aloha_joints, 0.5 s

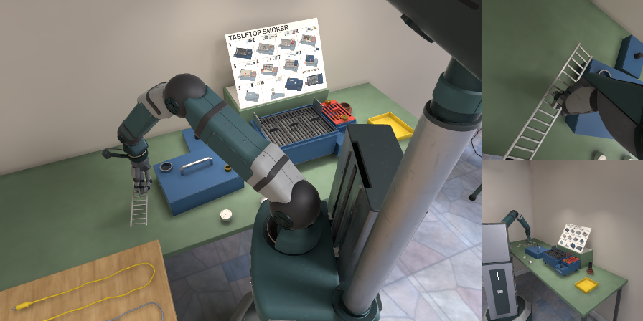R joints 31 51 84 46 53, 553 -254 117, -7 60 -79, 8 -79 -61, 0, tips 38 62 113, 20 50 122, 5 41 112. Torso joints 650. Base. Camera 133 456 960, 7 -72 -69, -100 -7 -3
[0.541, 0.893, 1.465, 0.795, 0.923, 0.00, 0.038, 0.062, 0.113, 0.020, 0.050, 0.122, 0.005, 0.041, 0.112, 0.650, 0.000, 0.000, 0.000]

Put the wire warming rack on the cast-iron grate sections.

[0.762, 0.722, 1.641, 0.818, 0.971, 0.00, 0.025, 0.063, 0.114, 0.021, 0.049, 0.122, 0.005, 0.041, 0.112, 0.650, 0.000, 0.000, 0.000]
